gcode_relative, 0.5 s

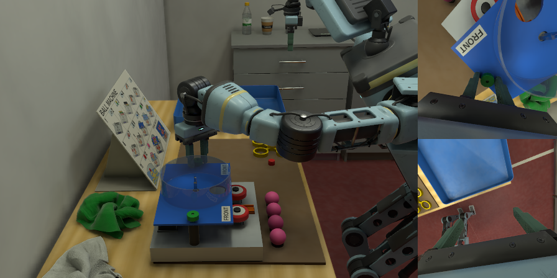R 380 -486 291, 0 0 -100, 0 -100 0, 110. L 637 279 137, 0 0 -100, 70 72 0, 35. Base. Camera 413 1374 728, 15 -89 -42, -99 -16 -3

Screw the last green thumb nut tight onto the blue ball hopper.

T2 G91 G1 X0.1 Y-0.3 Z0.2 A-0.2 B-0.1 C59.5 S34.5
